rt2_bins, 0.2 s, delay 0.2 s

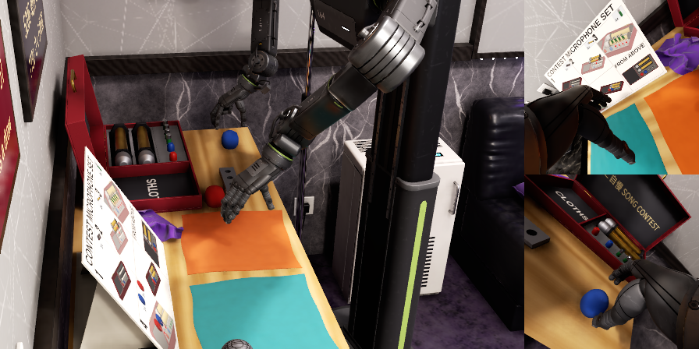R 219 -405 73, 0 1 -100, 98 -19 0, 65, tips 12 1 105, 20 78 106, 5 78 106, -8 34 55, -18 33 50. L 415 225 177, 0 0 -100, -100 0 0, 81, tips 13 10 103, 18 -89 104, 3 -90 105, -11 -90 102, -24 -88 86. Base. Camera 883 1353 911, -35 -81 -47, -92 39 3

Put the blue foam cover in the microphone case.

0 129 128 124 128 128 128 45 128 129 128 128 128 128 128 127 128 128 128 128 128 128 128 128 128 128 128 128 128 0 128 128 128 128 128 128 128 128 128 128 128 128 128 128 128 128 128 128
